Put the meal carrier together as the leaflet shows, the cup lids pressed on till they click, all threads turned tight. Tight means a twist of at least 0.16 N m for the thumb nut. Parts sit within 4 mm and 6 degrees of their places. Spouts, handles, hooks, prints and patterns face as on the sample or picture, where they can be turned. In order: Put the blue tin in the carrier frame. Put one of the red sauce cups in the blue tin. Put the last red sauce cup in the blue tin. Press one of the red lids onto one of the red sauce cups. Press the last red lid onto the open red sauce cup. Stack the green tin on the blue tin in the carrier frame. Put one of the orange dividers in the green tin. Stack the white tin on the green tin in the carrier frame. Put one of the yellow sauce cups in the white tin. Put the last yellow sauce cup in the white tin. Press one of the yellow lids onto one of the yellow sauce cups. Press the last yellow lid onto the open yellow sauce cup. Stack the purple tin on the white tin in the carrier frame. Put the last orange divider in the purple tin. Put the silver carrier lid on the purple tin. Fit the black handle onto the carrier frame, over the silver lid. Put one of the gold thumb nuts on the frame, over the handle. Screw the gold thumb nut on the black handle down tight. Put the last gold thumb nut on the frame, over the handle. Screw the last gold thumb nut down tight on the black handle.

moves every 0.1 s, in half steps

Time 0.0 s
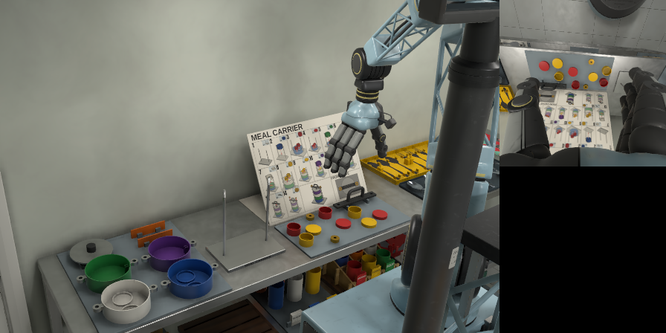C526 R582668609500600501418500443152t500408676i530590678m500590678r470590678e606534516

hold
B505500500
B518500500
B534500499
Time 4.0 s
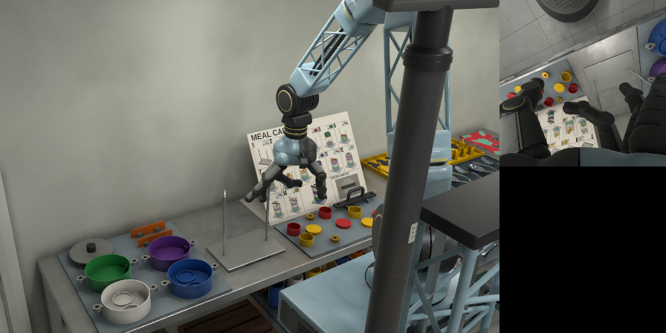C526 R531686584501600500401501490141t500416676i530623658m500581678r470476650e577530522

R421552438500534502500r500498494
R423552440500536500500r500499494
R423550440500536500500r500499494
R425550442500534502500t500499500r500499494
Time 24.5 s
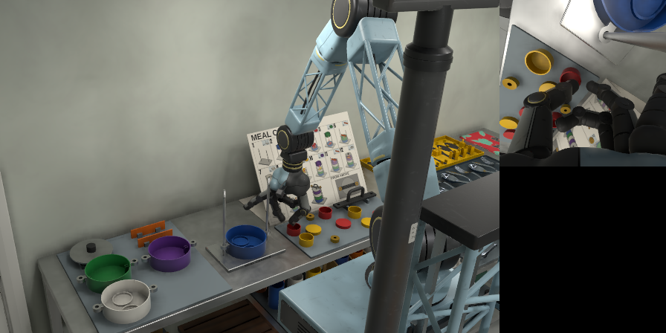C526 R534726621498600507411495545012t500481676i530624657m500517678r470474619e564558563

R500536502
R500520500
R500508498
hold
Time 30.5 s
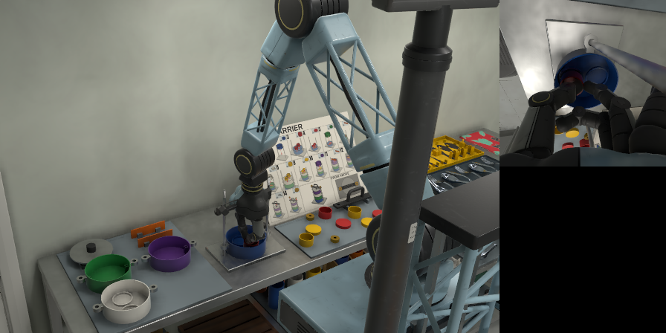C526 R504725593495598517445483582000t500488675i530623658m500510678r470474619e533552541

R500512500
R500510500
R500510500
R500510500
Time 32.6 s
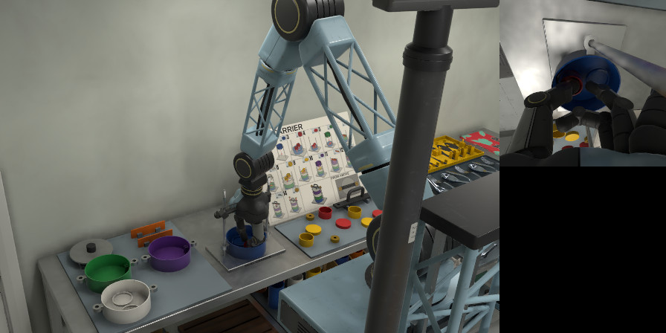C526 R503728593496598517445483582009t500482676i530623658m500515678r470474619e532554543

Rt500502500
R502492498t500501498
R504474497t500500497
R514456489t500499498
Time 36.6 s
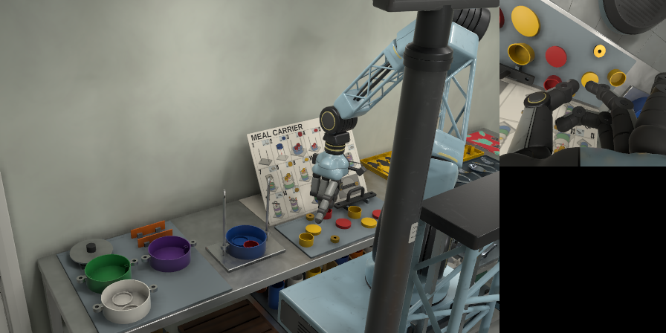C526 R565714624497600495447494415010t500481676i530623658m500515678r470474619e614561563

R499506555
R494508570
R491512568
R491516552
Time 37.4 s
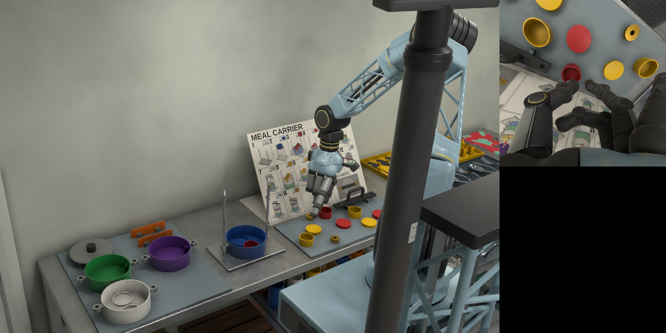C526 R563720640497600495447494415010t500481676i530623658m500515678r470474619e613572573

hold
hold
Rm500502500
hold
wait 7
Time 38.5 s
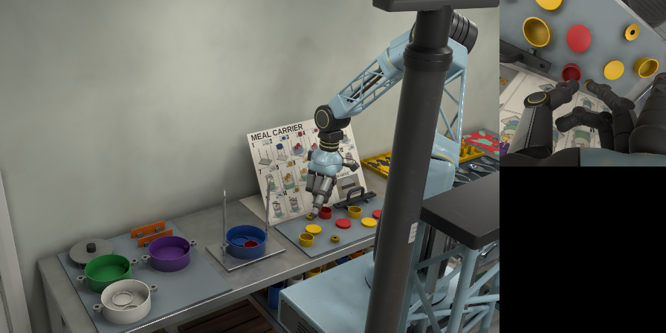C526 R563720640497600496447495415012t500481676i530623658m500517678r470474619e613572573

R502510498
R504522497
R504538497
R504544497
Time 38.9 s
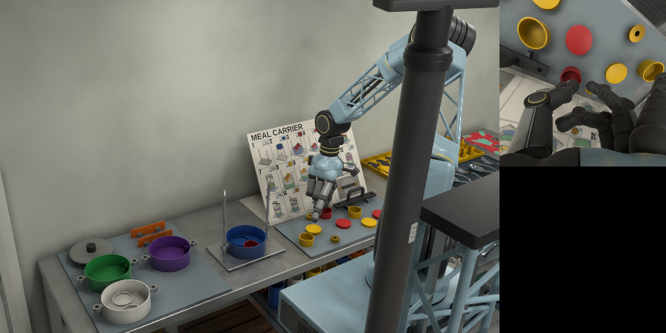C526 R564725640497600495447494415012t500481676i530623658m500517678r470474619e613574574

R504540497
R502530498
R500516500
hold
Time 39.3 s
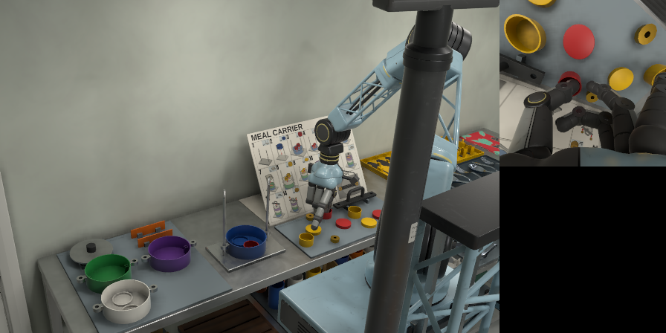C526 R564730640497600495447495415012t500481676i530623658m500517678r470474619e613577577

hold
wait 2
Rt500506500m500496500
hold
Rm500495500
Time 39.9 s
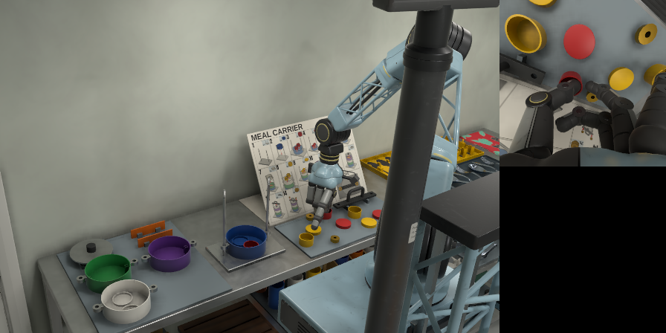C526 R564730640497600496447495415006t500485676i530623658m500514678r470474619e613577577

Rm500495499
Rm500495499
Rm500495499
Rm500494498
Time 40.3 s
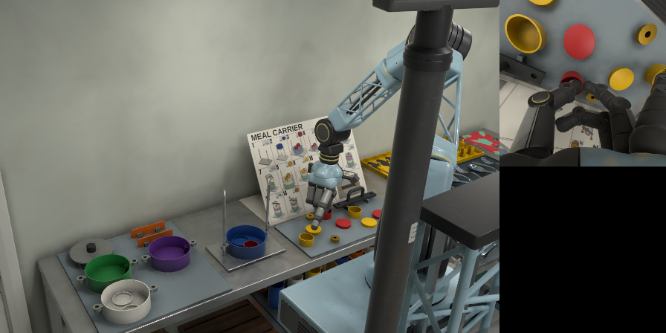C526 R564730640497600496447495415000t500487676i530623658m500510678r470474619e613577577

Rt500502500m500493497
hold
Rt500504499
hold
Rt500505498
hold
R500490498
R500472498
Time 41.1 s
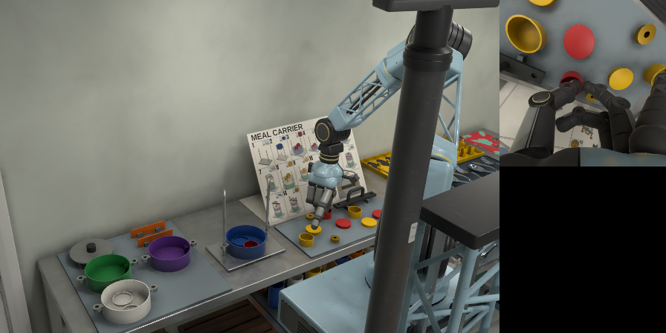C526 R564729639497600496447495415000t500487676i530623658m500509677r470474619e613577577

R494448501
R482428503
R461424498500498500500e489464473
R441430486498494500500e480466479
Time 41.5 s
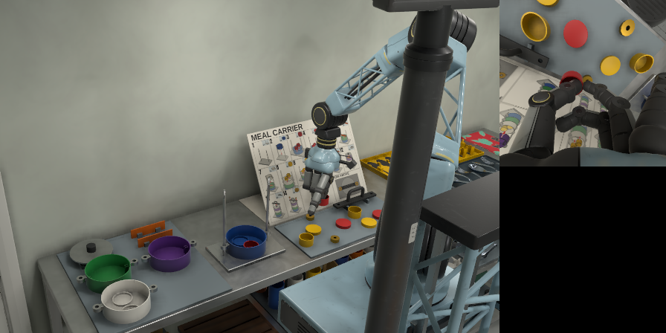C526 R559715639497600496448495415000t500487676i530623658m500509677r470474619e612570572

R422440473498490500500e469470483
R411448464498488500500e463472486
R406452459496488501500
R404452457496488501500
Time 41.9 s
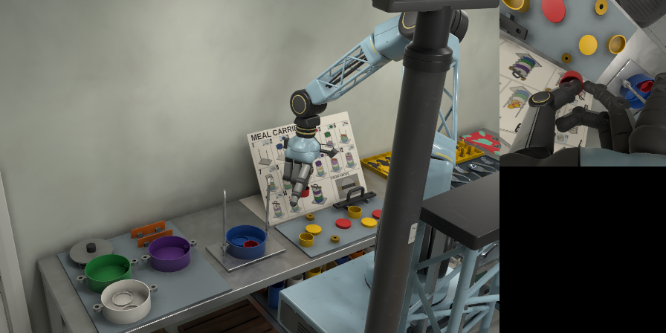C526 R541705632497600494455493411000t500487676i530623658m500509677r470474619e605564569

R404452457496488503500
R404452457496488503500
R406452457496490503500
R406452459496488501500
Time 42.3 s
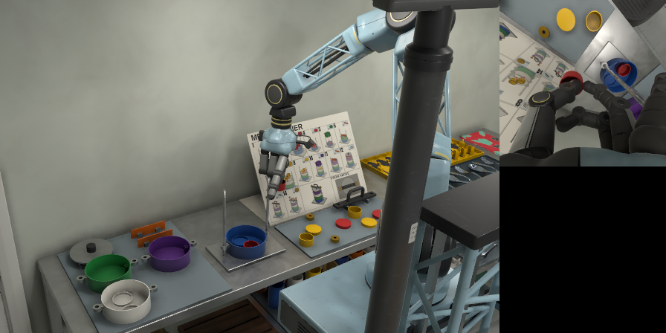C526 R522695623497600492462491408000t500487676i530623658m500509677r470474619e596560566

R406456457496488501500
R407462455496488501500
R415478454496488503500
R429502449496490503500
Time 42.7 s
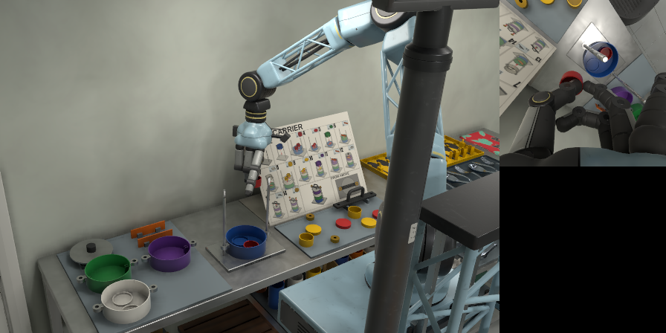C526 R504689614497599489470489405000t500487676i530623658m500509677r470474619e587558565

R449534450
R468556453
R482570456
R491574459e481524521
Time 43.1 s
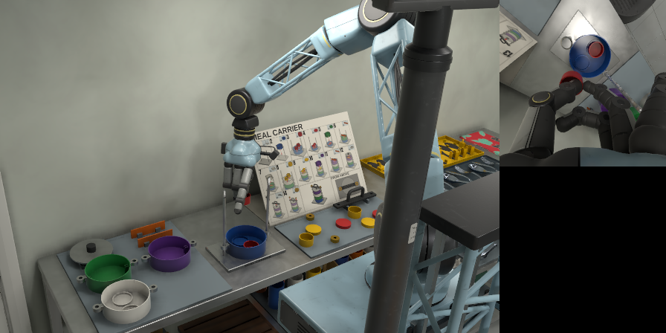C526 R498700605497599488471488405000t500487676i530623658m500509677r470474619e581560568

R493574461e482524523
R494568463e479522520
R495556468e478518516
R496542476e484516511
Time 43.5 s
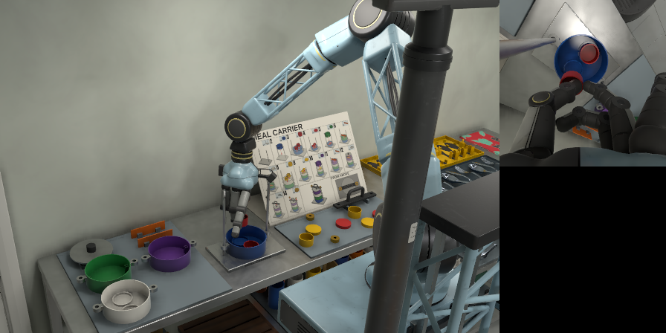C526 R497713598497599488471488405000t500487676i530623658m500509677r470474619e577565572

R498526486
hold
hold
hold
hold
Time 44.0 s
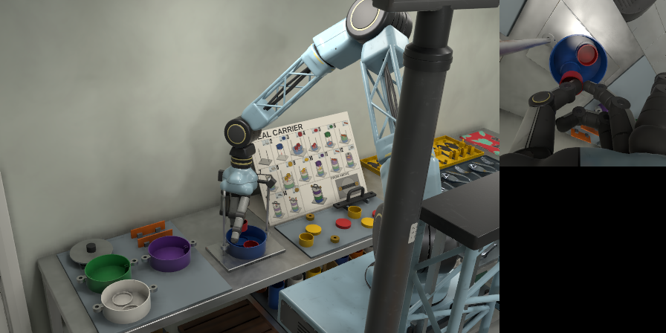C526 R496716597496599488472488405000t500487676i530623658m500509677r470474619e576566573

R500500500
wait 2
R502514500500500498500
R504528499502500498500
R504542499502500498500
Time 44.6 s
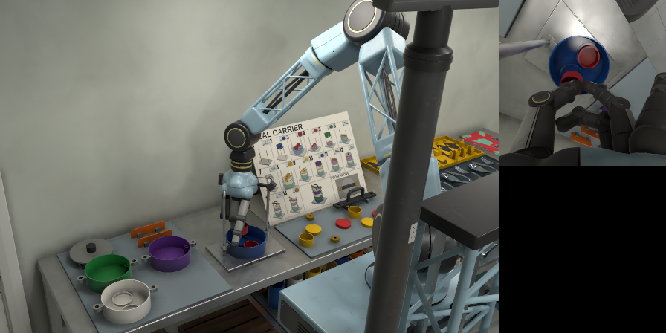C526 R497719597497599489471489405000t500487676i530623658m500509677r470474619e574568574

R502544500
R502538500
R500526502
R500514500
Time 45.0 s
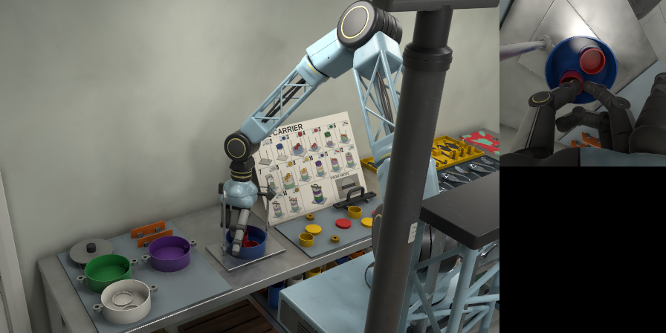C526 R497726597498599489471489405000t500487676i530623658m500509677r470474619e572571576

R500510500
R500512500
R500510500
hold
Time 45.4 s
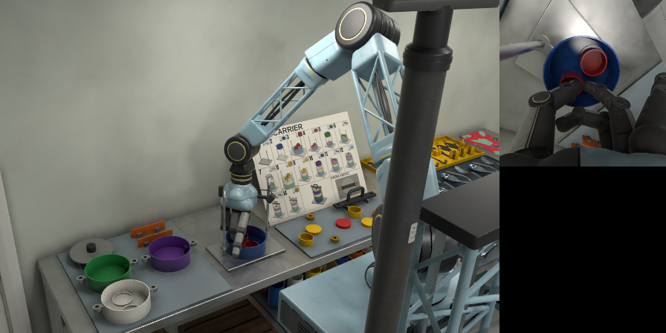C526 R497728597498599489471489405000t500487676i530623658m500509677r470474619e571573577

hold
R500500500
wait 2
Rt500496499m500503500
hold
Rt500496499m500503500
